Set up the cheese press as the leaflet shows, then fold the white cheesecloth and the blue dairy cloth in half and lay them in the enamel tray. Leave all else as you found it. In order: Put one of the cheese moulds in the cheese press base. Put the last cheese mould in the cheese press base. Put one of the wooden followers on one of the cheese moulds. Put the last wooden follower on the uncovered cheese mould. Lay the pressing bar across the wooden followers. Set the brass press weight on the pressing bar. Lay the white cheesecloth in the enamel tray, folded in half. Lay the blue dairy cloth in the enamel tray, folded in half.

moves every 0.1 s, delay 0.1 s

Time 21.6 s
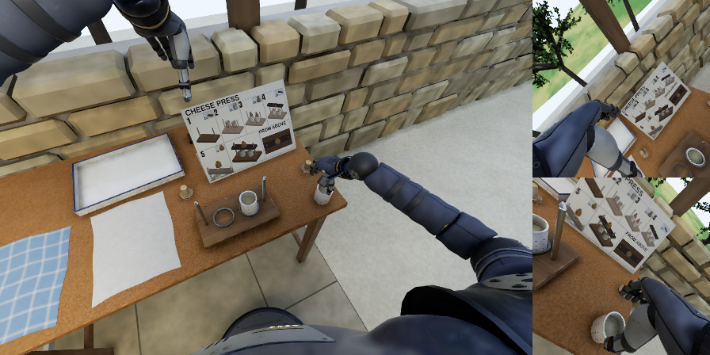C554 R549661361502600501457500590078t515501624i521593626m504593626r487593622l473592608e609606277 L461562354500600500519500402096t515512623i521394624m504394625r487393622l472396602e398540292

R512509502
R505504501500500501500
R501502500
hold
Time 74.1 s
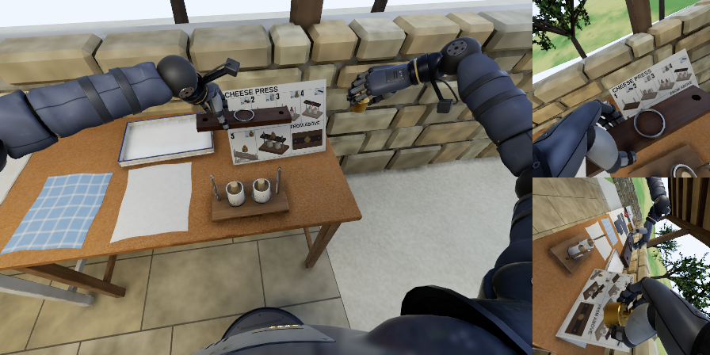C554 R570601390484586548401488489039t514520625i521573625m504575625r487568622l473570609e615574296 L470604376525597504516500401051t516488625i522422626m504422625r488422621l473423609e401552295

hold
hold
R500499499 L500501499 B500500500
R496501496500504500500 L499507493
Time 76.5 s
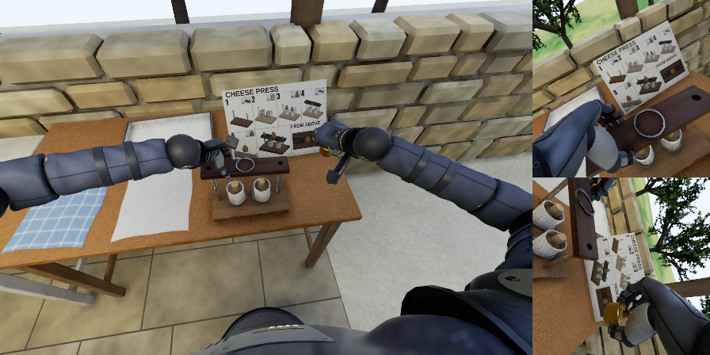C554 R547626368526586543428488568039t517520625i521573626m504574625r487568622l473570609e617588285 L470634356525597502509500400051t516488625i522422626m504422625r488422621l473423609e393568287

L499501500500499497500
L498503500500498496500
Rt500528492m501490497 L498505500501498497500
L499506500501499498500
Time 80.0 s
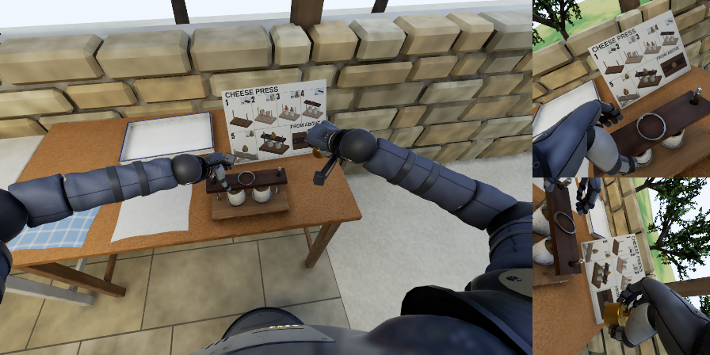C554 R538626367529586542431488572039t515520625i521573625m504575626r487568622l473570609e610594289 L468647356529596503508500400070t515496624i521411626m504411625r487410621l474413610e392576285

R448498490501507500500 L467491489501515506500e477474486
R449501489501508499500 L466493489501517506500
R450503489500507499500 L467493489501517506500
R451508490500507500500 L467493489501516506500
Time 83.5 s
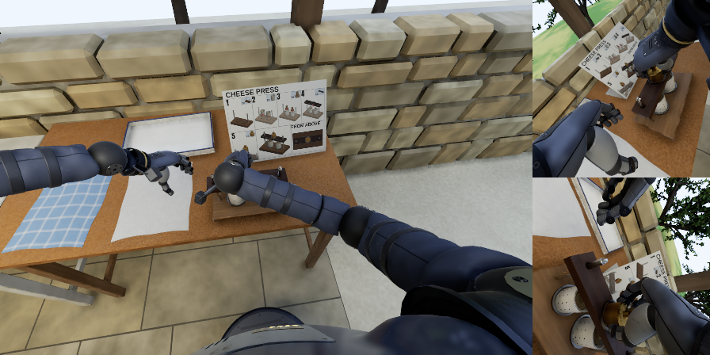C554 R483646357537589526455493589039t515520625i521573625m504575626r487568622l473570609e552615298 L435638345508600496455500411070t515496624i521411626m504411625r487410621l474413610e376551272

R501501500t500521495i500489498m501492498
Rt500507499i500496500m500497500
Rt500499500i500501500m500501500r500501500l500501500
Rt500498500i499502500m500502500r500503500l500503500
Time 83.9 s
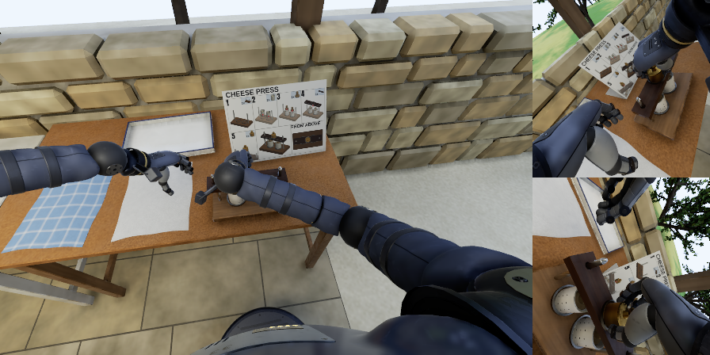C554 R483646358537589526455493589040t516519625i521573626m504575626r487568622l473570609e552616298 L435638346508600496455500411070t515496624i521411626m504411625r487410621l474413610e376551272

Rt500497500i500503500m500503500r500504500l500504500
Rt500496500i500504500m500504500r500505500l500505500
Rt500491500i500509500m500508500r500513500l500513500
Rt500494500i500506500m500505500
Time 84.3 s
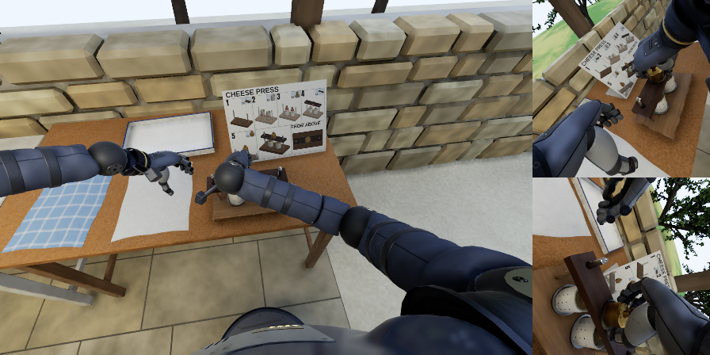C554 R483647358537589526455493589049t516515625i521578626m504579626r487574622l472575609e552616298 L435638345508600496455500411070t515496624i521411626m504411625r487410621l474413610e376551272

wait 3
Rt500501500
hold
hold
R500490500
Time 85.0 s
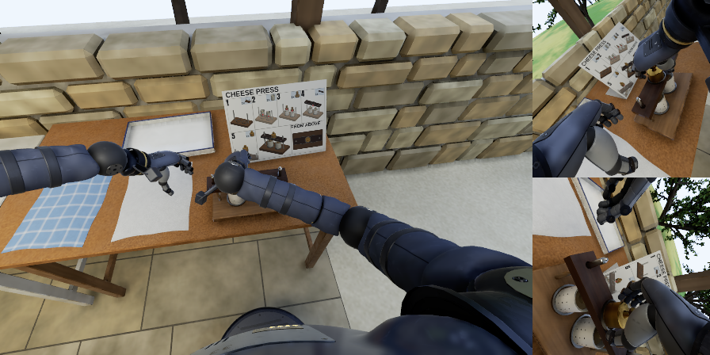C554 R483647358537589526455493589057t515511625i521583626m504583626r487584622l472585609e552616298 L435638345508600496455500411070t515496624i521411626m504411625r487410621l474413610e376551272

R500478499
R502466496
R507460491499500500500e503491510
R518467481497500503500e515497504
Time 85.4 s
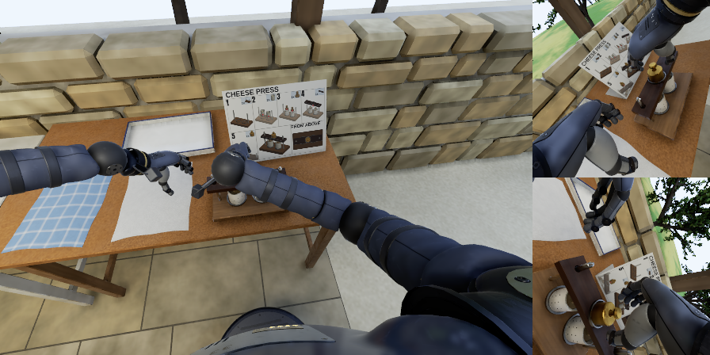C554 R483638357537589526455493589057t515511625i521583626m504583626r487584622l472585609e552614300 L435638345508600496455500411070t515496624i521411626m504411625r487410621l474413610e376551272

R528480470496501506500e527507492 L501500498
R534495463495501507500r500499500e534513482 L503502492500497501500
R535506462494501507500e538514475 L506505483500493502500
R533518464494501507500e540514470 L508510473500489502500
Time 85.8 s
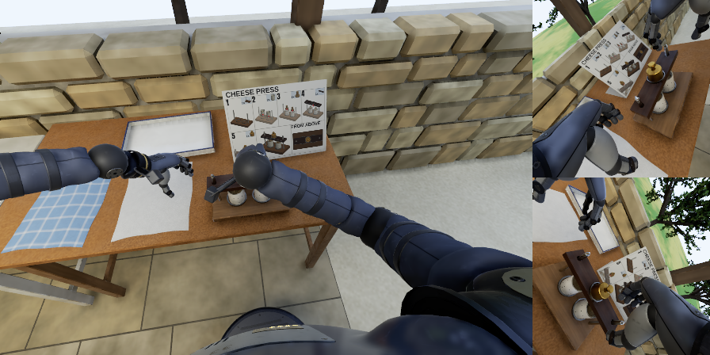C554 R495629343529594520456495589057t515511625i521583626m504583626r487584622l472585609e562616297 L436639343507600496458499409070t515496624i521411626m504411625r487410621l474413610e376551271

R529528467495501507500e542512466 L509512467501485503500
R525534471495501507500 L509513464501483503500
R522536475495501506500 L510512465501483503500
R519533479496500505500 L510511470501485503500
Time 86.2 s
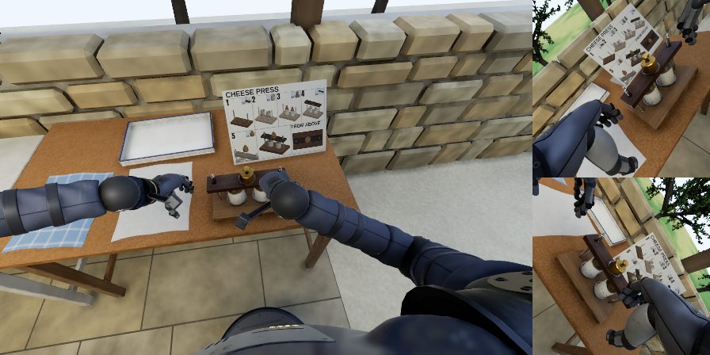C554 R508641329519597512457497590057t515511625i521583626m504583626r487583622l472585609e581621283 L440644329504600498480499402070t515496624i521411626m504411625r487410621l474413610e372561264

R516528484497500505500 L508510475501488503500
R512520489497501504500 L506507482500492502500
R507512492 L503505489500495501500
R503506496 L501503495500497500500
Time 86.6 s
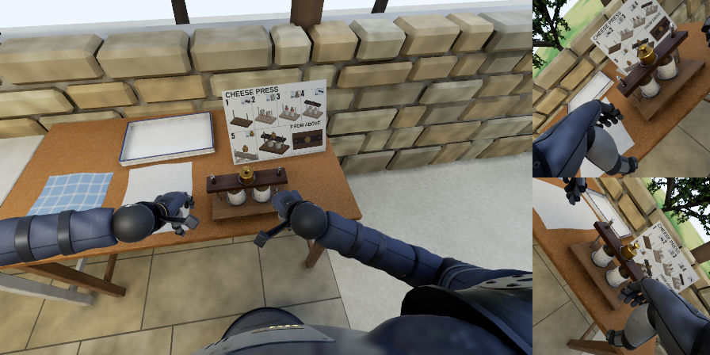C554 R513652323513599508458498591057t515511625i521583626m504583626r487583622l472585609e592620272 L442648319500600500495500400070t515496624i521411626m504411625r487410621l474413610e372569262

R500502499 L500501498
hold
hold
hold
hold
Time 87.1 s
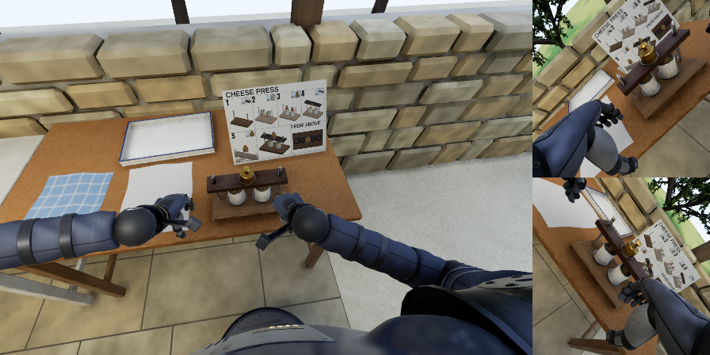C554 R514653321513599507458499591057t515511625i521583626m504583626r487583622l472585609e594620270 L443648318501600500498500400070t515496624i521411626m504411625r487410621l474413610e373570262

hold
R499500501 L500500501
hold
hold
hold
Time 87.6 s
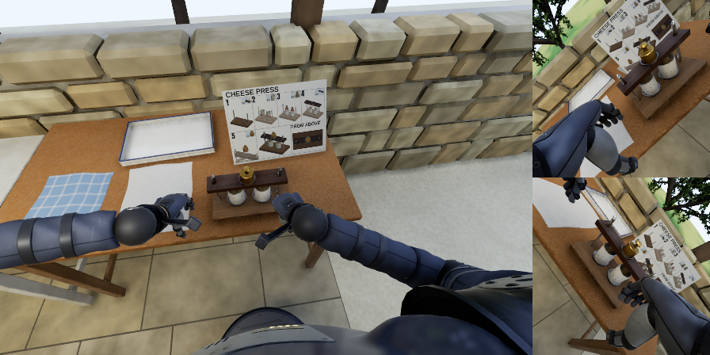C554 R514653322513599507458499591057t515511625i521583626m504583626r487583622l472585609e593620270 L443648318500600500498500400070t515496624i521411626m504411625r487410621l474413610e373570262

B500500502
B500500508
B500500518
B500500528
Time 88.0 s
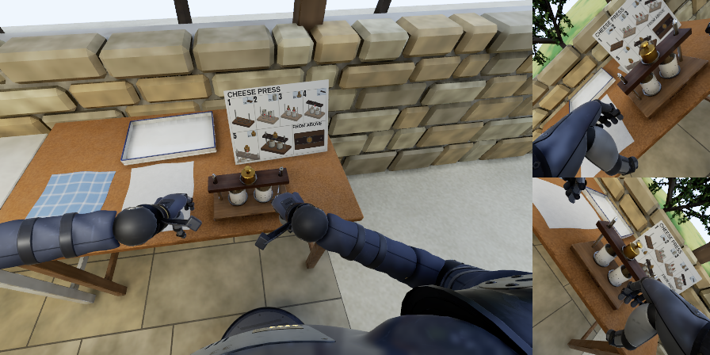C554 R513653322512599507458499591057t515511625i521583626m504583626r487583622l472585609e593620270 L443648318500600500498500400070t515496624i521411626m504411625r487410621l474413610e373570262

L498500499 B500500537
Le500497501 B500500545
R499500499 B500500552
R499500500500499500500 B500500559
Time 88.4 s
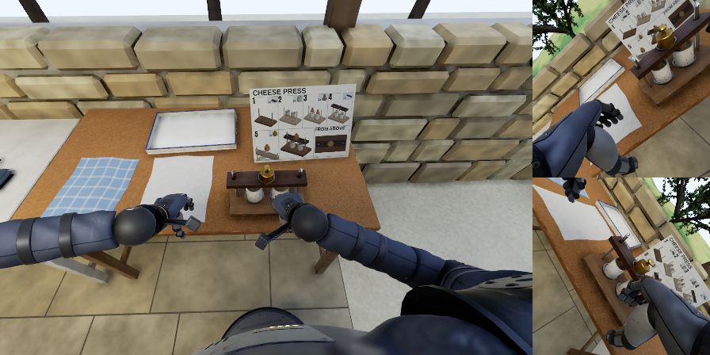C554 R514653322513599507458499591057t515511625i521583626m504583626r487583622l472585609e594620268 L442648318500600500498500400070t515496624i521411626m504411625r487410621l474413610e374570265

L500500499 B500500565
B500500570
B500500573
B500500576
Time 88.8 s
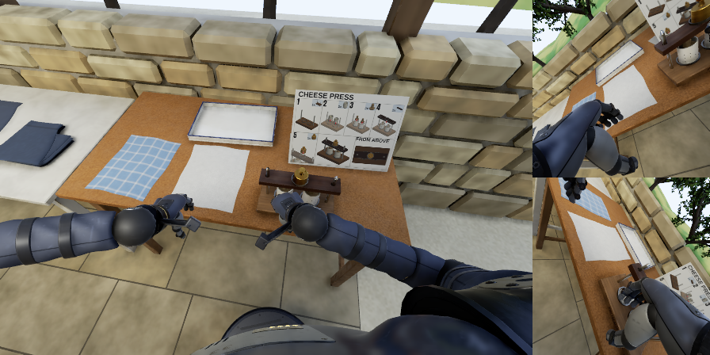C554 R513653322512599507457499590057t515511625i521583626m504583626r487583622l472585609e595620268 L442648318500600500498500400070t515496624i521411626m504411625r487410621l474413610e374569266

B500500579
R500500499 B500500580
B500500580
B500500578
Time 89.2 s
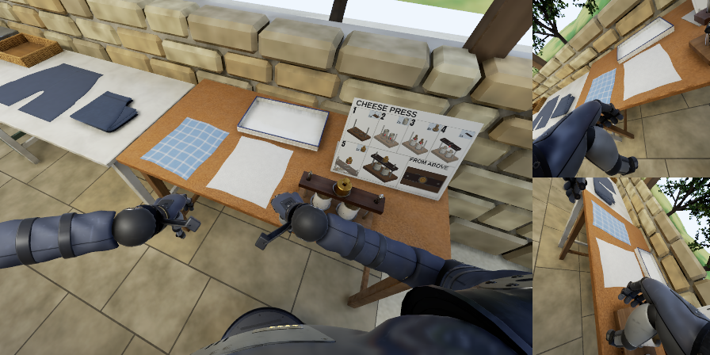C554 R513653322513599507457499590057t515511625i521583626m504583626r487583622l472585609e595620268 L442648318501600500498500400070t515496624i521411626m504411625r487410621l474413610e374569266

B500500576
B500500572
B500500568
B500500562
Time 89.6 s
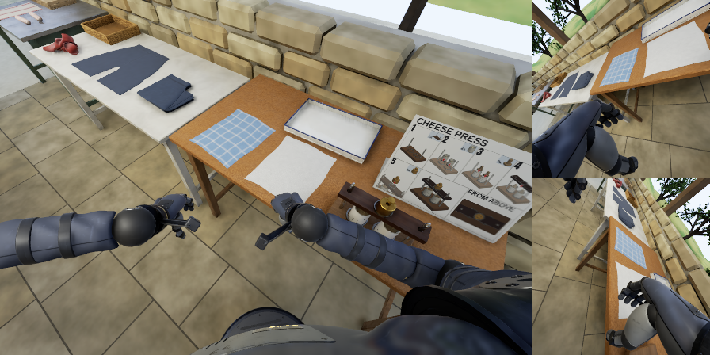C554 R513653322513599507457499590057t515511625i521583626m504583626r487583622l472585609e595620268 L443648318501600500498500400070t515496624i521411626m504411625r487410621l474413610e374570266

B500500555
B500500548
B500500540
R501500500 L501500500 B500500532
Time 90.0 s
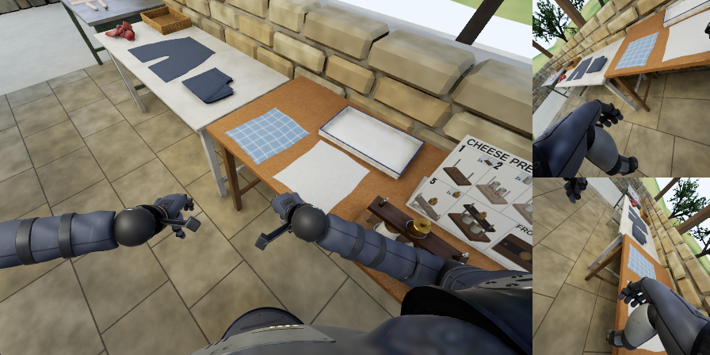C554 R513653322513599507457499590057t515511625i521583626m504583626r487583622l472585609e594620269 L443648318501600500498500400070t515496624i521411626m504411625r487410621l474413610e374570265

B500500523
L501500501 B500500514
R502500500
B505500501
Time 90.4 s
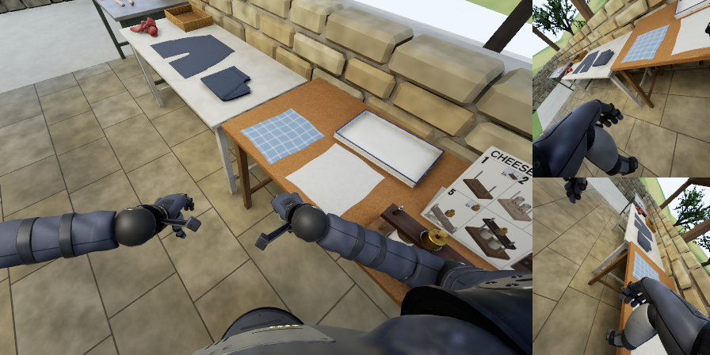C554 R513653322513599507457499590057t515511625i521583626m504583626r487583622l472585609e594620270 L443648318501600500498500400070t515496624i521411626m504411625r487410621l474413610e373570263

B512500500
B520500501
B527500501
B535500502
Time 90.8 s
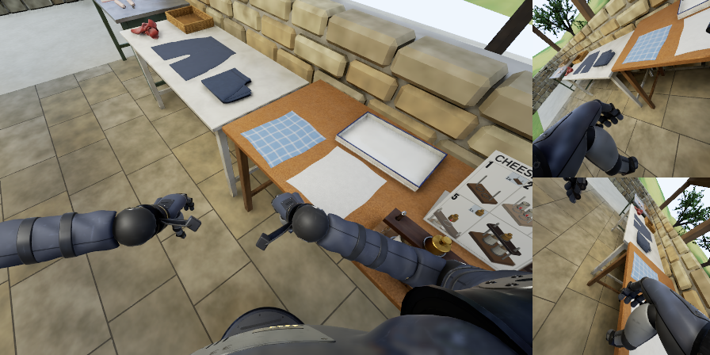C554 R514653322512599508457498590057t515511625i521583626m504583626r487583622l472585609e594620270 L442648318500600500498500400070t515496624i521411626m504411625r487410621l474413610e373570262

L500501502 B541500503
B547500503
B552500503
B558500504
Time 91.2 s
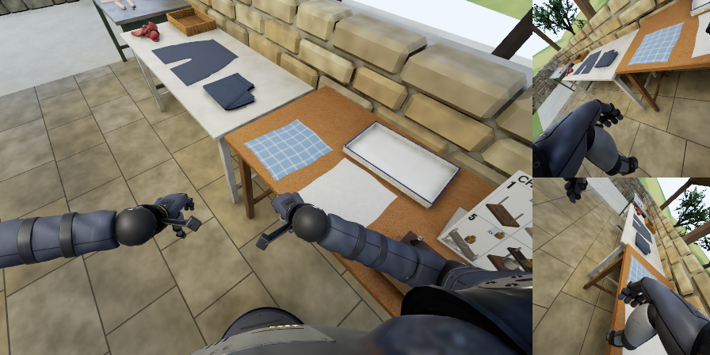C554 R514653322512599508457498590057t515511625i521583626m504583626r487583622l472585609e594620268 L443648318500600500498500400070t515496624i521411626m504411625r487410621l474413610e373570261

B562500504
B565500504
B567500504
B569500504
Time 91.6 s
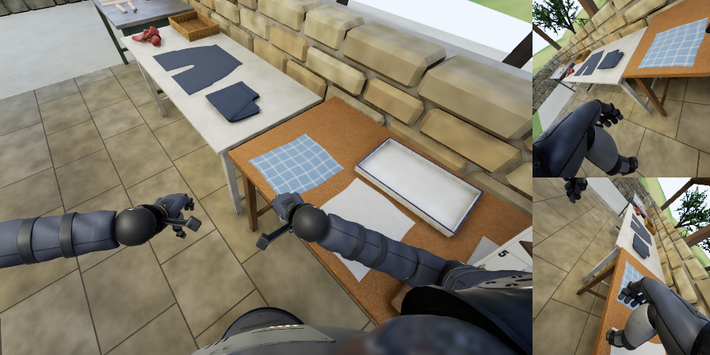C554 R514653322512599507457499590057t515511625i521583626m504583626r487583622l472585609e595620266 L443648318500600500498500400070t515496624i521411626m504411625r487410621l474413610e374570259

B570500504
B569500505
B568500505
B567500504
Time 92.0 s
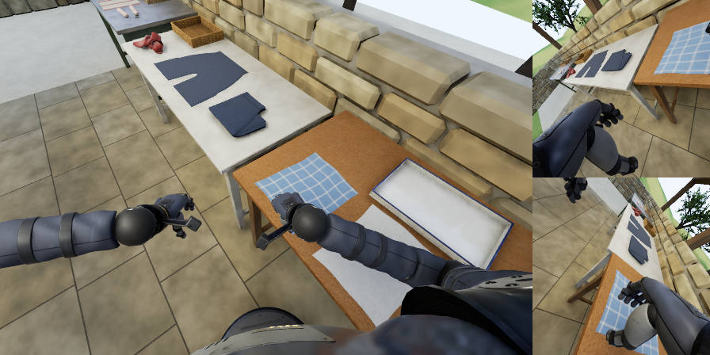C554 R514653322512599507457499590057t515511625i521583626m504583626r487583622l472585609e595620266 L443648318500600500498500400070t515496624i521411626m504411625r487410621l474413610e374570259

B564500504
B560500504
B555500503
B550500503
